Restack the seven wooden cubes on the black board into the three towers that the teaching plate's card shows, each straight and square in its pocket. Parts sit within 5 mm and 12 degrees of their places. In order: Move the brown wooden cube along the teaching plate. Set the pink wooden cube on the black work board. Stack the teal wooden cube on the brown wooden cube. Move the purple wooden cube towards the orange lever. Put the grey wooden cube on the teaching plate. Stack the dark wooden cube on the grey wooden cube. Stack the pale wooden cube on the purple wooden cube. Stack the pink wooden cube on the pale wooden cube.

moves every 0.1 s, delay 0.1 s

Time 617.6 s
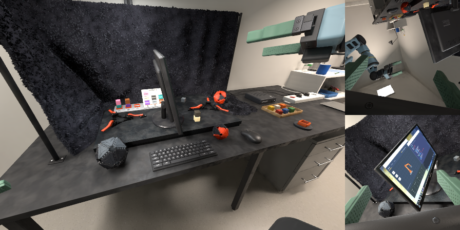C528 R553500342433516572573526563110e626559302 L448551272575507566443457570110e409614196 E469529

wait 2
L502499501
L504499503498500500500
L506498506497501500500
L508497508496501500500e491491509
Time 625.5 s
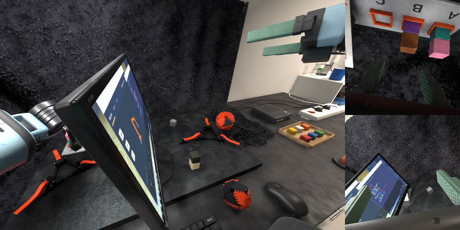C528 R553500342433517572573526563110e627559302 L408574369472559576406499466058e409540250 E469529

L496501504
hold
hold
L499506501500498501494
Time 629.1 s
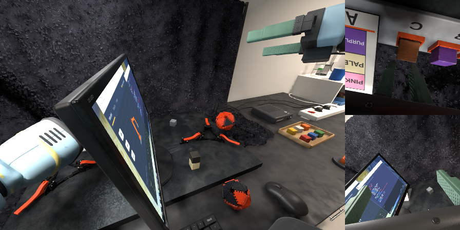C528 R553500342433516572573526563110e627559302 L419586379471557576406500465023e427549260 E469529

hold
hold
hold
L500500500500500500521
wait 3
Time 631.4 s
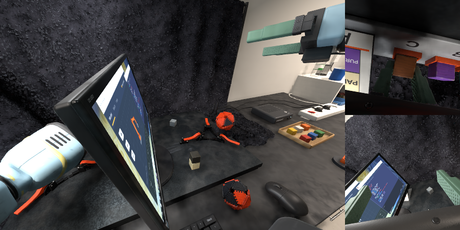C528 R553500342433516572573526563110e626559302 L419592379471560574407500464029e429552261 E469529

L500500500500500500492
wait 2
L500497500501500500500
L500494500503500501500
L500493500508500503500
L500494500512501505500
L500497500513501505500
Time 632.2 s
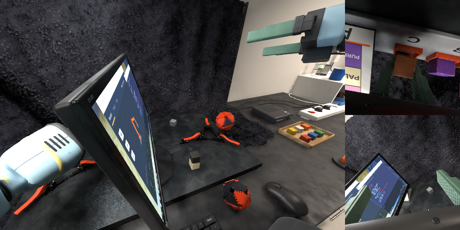C528 R553500342433516572573526563110e626559302 L419590379470555578407500463029e426552260 E469529

L500499501512501504500
L501500501508501503500
hold
hold
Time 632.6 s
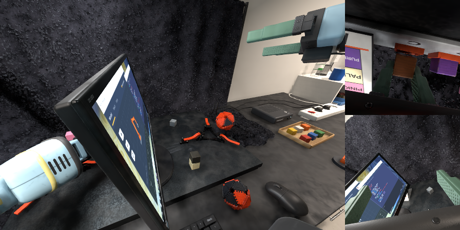C528 R553500342433516572573526563110e626559302 L419589379467539586407500464029e421554257 E469529

hold
L500501500
L499503501
L499505501
L500506500
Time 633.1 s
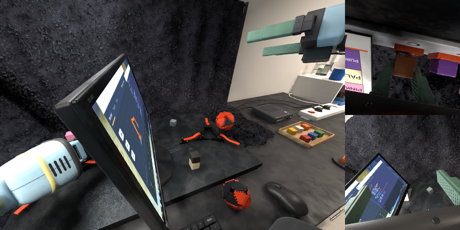C528 R553500342433516572573526563110e626559302 L419589379467539586406500465029e421555257 E469529

L500506499500499499500
L500505500
L500503500500500500500
hold
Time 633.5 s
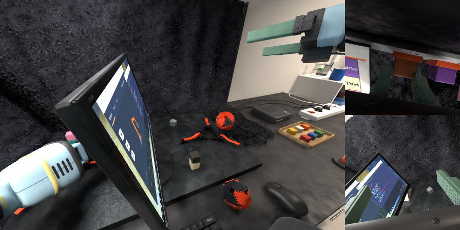C528 R553500342433516572573526563110e627559302 L419592379467539586407501464029e422556258 E469529

hold
L500501500500500500513
hold
hold
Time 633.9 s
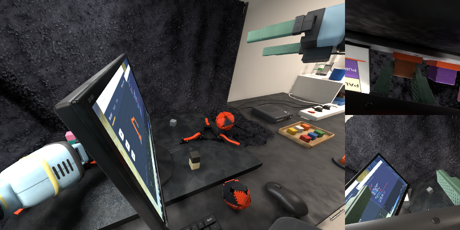C528 R553500342433516572573526563110e626559302 L419592379467539586407500464033e421557258 E469529

hold
hold
hold
L501494498
L501488497
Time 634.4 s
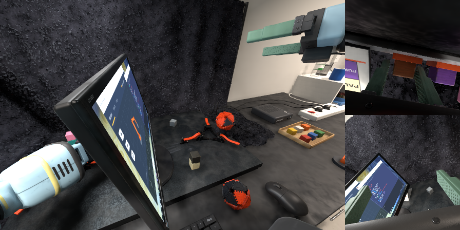C528 R553500342433516572573526563110e626559302 L419592379467539586407500464042e422557257 E469529

L498482495499500500500
L494479492497500499516
L484478490494500498500e484477492
L475480488491500497500
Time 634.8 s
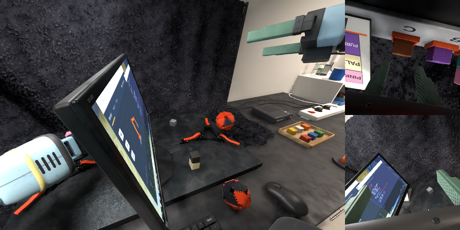C528 R553500342433516572573526563110e626559302 L417584376468542585407500464049e417552256 E469529

L469478486489501496500
L467478485488501495500
L465484485489500496500
L466494486489500496500
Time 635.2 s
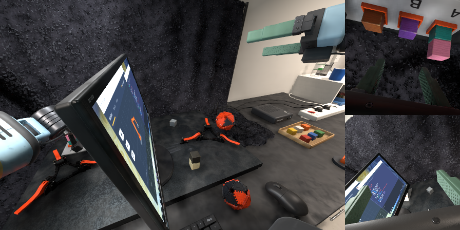C528 R553500342433516572573526563110e626559302 L404574370471557577406500465058e410542251 E469529

L470501490491499497500
L477503494493499498500
L488503497
hold
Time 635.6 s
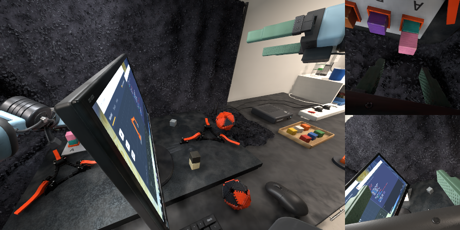C528 R553500342433516572573526563110e626559302 L392575366474567570406500465058e409541250 E469529

hold
hold
L499506501500498500500
L499513503500495500500
L500517504500495500500
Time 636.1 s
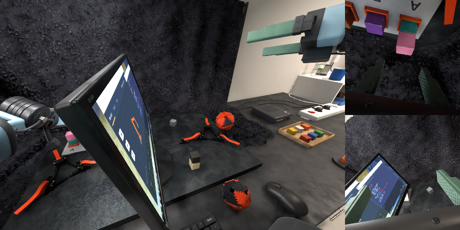C528 R553500342433516572573526563110e626559302 L392576366473567569407500464058e409541251 E469529

L500516503500495500500
L499514502
L499512502
L499509502
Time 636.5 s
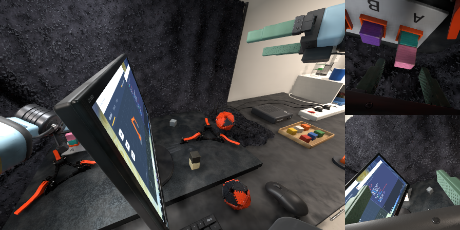C528 R553500342433516572573526563110e626559302 L391583367468567567410500457058e413545253 E469529

L499506501
hold
L500501500
L500500500500500500464
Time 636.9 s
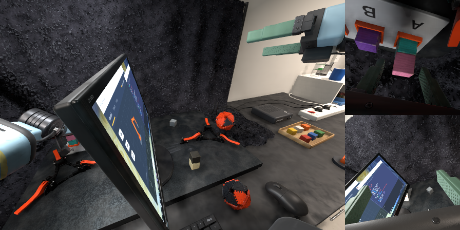C528 R553500342433516572573526563110e626559302 L391586368468567567410500457058e414546254 E469529

hold
hold
hold
hold
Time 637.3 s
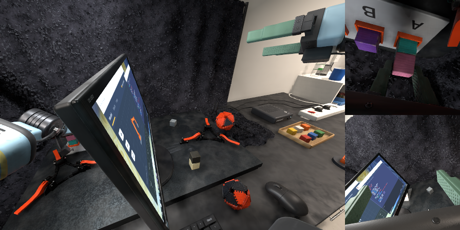C528 R553500342433516572573526563110e626559302 L391586368468567567410500457029e414546254 E469529

hold
L500500500500500500492
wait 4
L501494500
L503488498
L509485492500499500500
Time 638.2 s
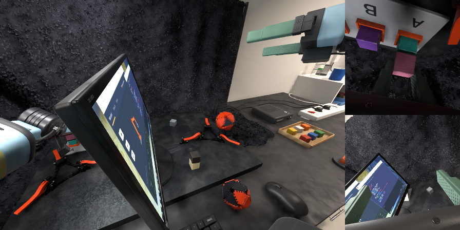C528 R553500342433516572573526563110e627559302 L391584368468567567410500457029e414546254 E469529

L516486486
L524489479500498500500
L530493474
L533496469500498500500e482483483
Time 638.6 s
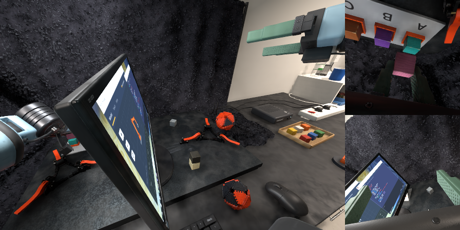C528 R553500342433516572573526563110e626559302 L400578361467567567411500455029e406540249 E469529

L534498466
L532499463
L529501461499500499500
L524503458499502499500
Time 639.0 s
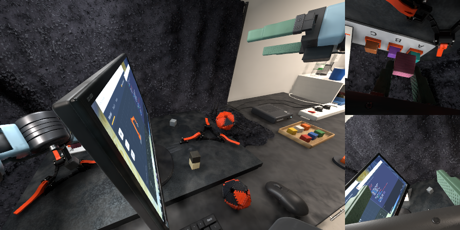C528 R553500342433516572573526563110e627559302 L414577345465566566411500454029e399534241 E469529

L520505456500503500500e482495478
L517509455501503500500e483496478
L516513456501503500500
L513518460500505500500
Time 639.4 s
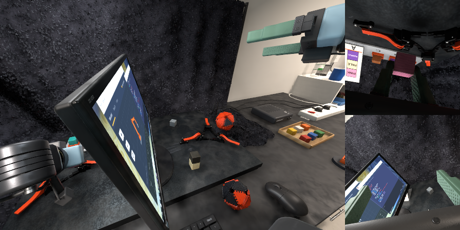C528 R553500342433516572573526563110e626559302 L423580326468565569409500458029e391532232 E469529

L510520464499507499500
L507519470498508499500e487507480
L504515478498508499500
L502508488499505500500
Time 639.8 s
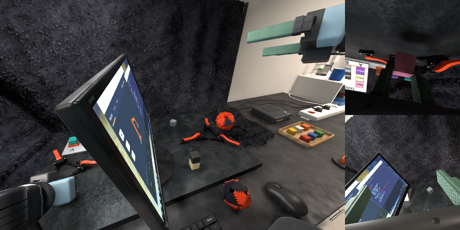C528 R553501342433516572573526563110e626560302 L427588311476566571405500468029e384536223 E469529

hold
hold
hold
hold
L500502500
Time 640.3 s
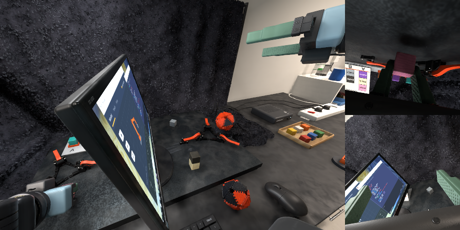C528 R553501342433516572573526563110e626560302 L427590309478567571405500470029e383537220 E469529

L500503500500500499500
L499503500
L499503501
L500505500
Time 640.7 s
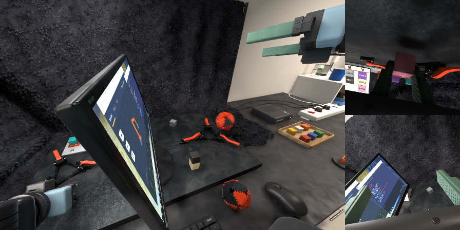C528 R553501342433516572573526563110e626560302 L427591310478567571405500470029e383538220 E469529

L500507500
L500508500
L500508500
L500507500
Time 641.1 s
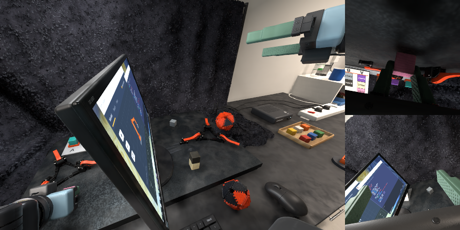C528 R553501342433516572573526563110e626560302 L427594310478567571405500470029e383540220 E469529

L500506500
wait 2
L500502500
hold
L500502500499500500523
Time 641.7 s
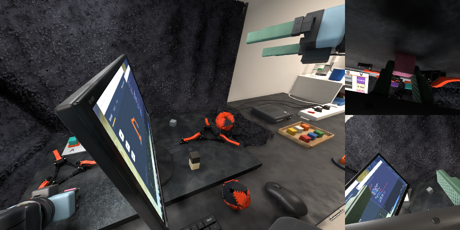C528 R553501342433516572573526563110e626560302 L427595310478567571405500470029e382541220 E469529

hold
hold
hold
hold
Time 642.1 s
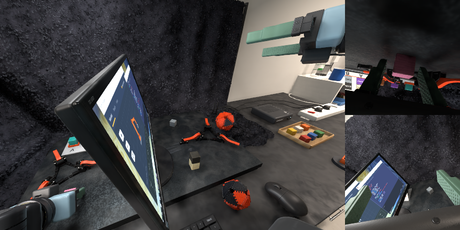C528 R553501342433516572573526563110e626560302 L427596310478567571405500470052e383542221 E469529

hold
L501493499e500493499
L501486499e500489499
L499481505501499500500e502487501
L498479514501498500506
L496479528503497501500
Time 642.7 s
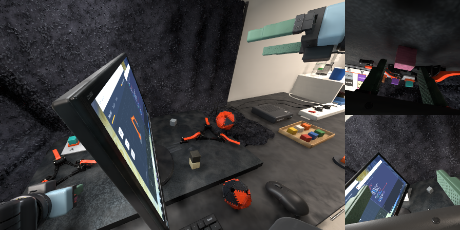C529 R553500342432517572573526563110e627559302 L427590310478567571405500470052e383537220 E469529

L495487538503495502500
L494487545503495502500e518498528
L493489547502496501500e519495526
L489490547e519497524
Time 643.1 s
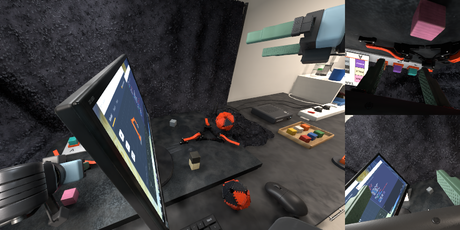C528 R553500342433517572573526563110e627559302 L425583325472564572407500464058e389535230 E469529

L485492547e517500520
L479497545e516506519
L474498542e515507517
L468500537501501501500e513508515
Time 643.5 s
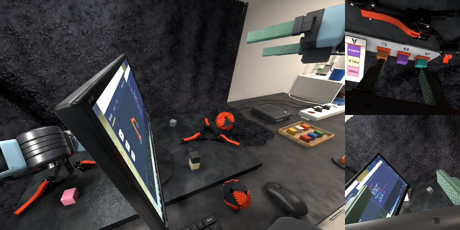C528 R553501342433516572573526563110e626560302 L418580346471563572407500462058e397535240 E469529

L464501533502501501500e511510512
L462502528503502501500e508511508
L462503523503502502500
L466504517503501502500
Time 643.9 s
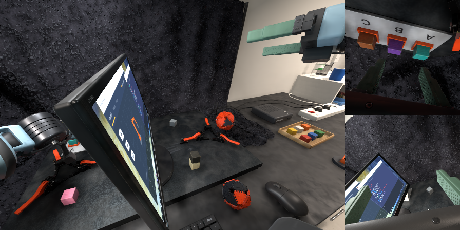C528 R553500342433516572573526563110e626559302 L404580361472562573407501464058e402539245 E469529

L475504511502501501500
L486502505
hold
L500500501
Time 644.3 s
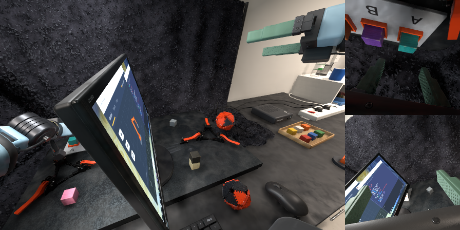C528 R553500342433516572573526563110e626559302 L392582366472559575406500465058e405543248 E469529

hold
L500500500501500500500
hold
hold
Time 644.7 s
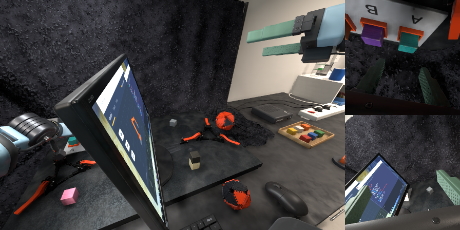C528 R553500342433516572573526563110e626559302 L392582366472559576406500465058e405543248 E469529

L499506501
L498513502499501500500
L498516503
L498516503
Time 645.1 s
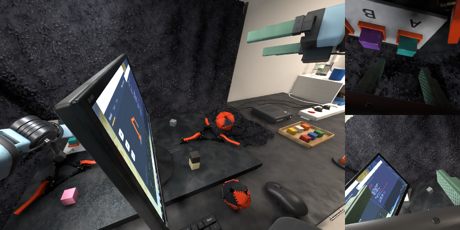C528 R553500342433516572573526563110e626559302 L392584367472559576406500466058e405545248 E469529

L499514503
L499512502
L499509502
L499505501
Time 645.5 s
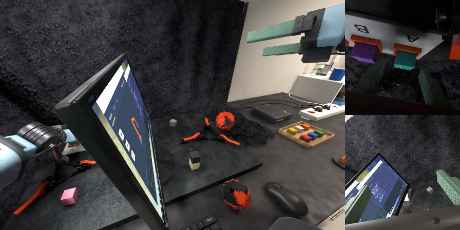C528 R553500342433516572573526563110e626559302 L391591368472559576406500466058e407549249 E469529

L500502501
L500501500
hold
L500500500500500500464
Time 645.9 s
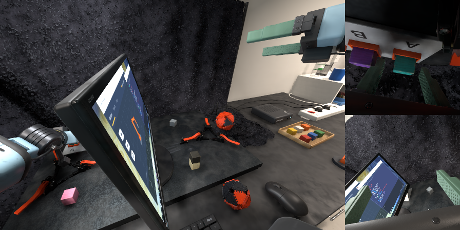C528 R553500342433516572573526563110e626559302 L391592368472559576406500466058e408550250 E469529

hold
L500500500
hold
hold
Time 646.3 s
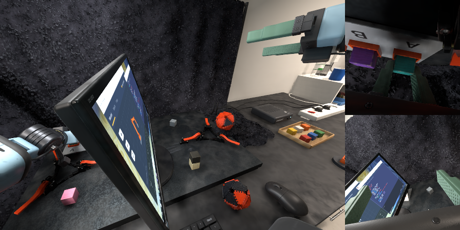C528 R553500342433516572573526563110e626559302 L391592368472559576406500466029e408550250 E469529

hold
L500500500500500500492
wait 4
L500493500
L501486500
L508480501
L518479503
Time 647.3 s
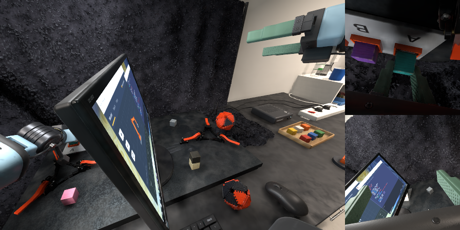C528 R553500342433516572573526563110e626559302 L391589368472559576406500466029e407548250 E469529

L531482506500499501500
L540486510
L543489512
L541489512
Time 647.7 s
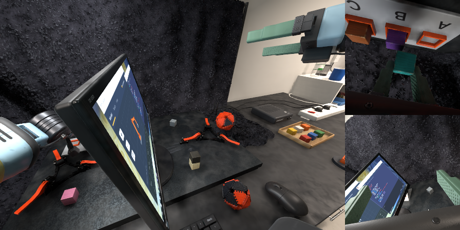C528 R553500342433516572573526563110e626559302 L404581371471559576406499465029e411544253 E469529

L535493509e521494511
L528498507e518496509
L515501504
hold
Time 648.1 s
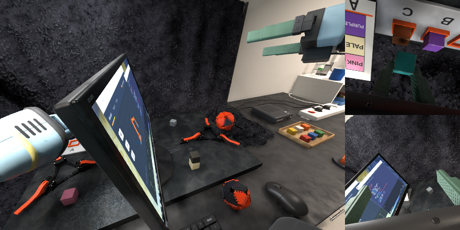C528 R553500342433516572573526563110e626559302 L419578375471559575406499465029e421541258 E469529

hold
hold
L499501503501499500500
L498502507
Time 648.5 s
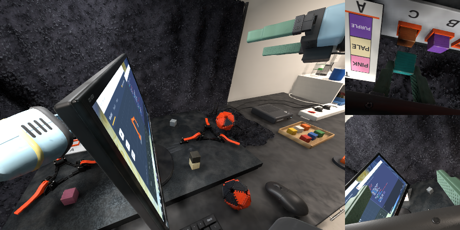C528 R553500342433516572573526563110e627559302 L421579375471559575406499465029e422541258 E469529

L498503508
L498503508
L499505505
L500507502
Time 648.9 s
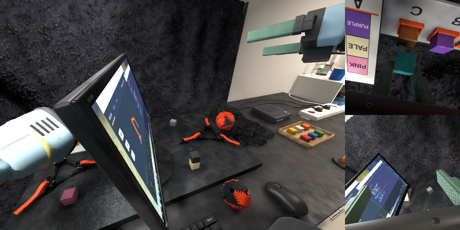C528 R553500342433516572573526563110e627559302 L419580378471559576407500464029e426544260 E469529

L499508500
L500508500
L500508500
L501506500
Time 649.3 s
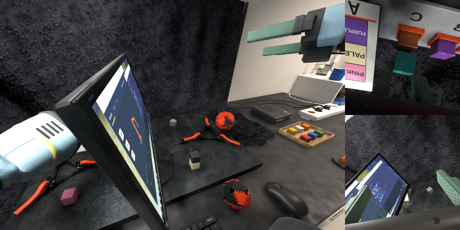C528 R553500342433516572573526563110e627559302 L419583379471558576407500464029e427546261 E469529

L500503500
hold
L500501500
hold
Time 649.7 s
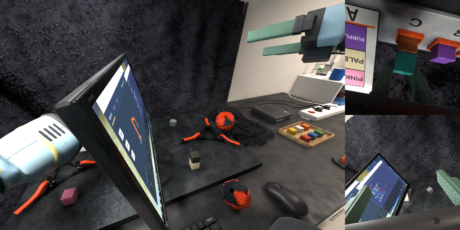C528 R553500342433516572573526563110e626559302 L419585379471558576407500464029e427547261 E469529

L500501500500500500523
hold
hold
hold
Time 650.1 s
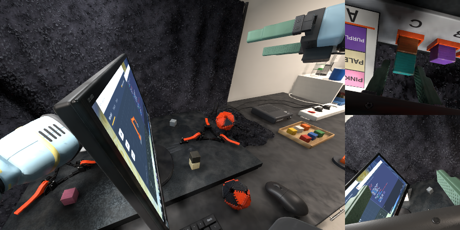C528 R553500342433516572573526563110e627559302 L419585379471558576407500464049e427547261 E469529

hold
hold
L501493499500500500494
L500486496
L496483490499500499500
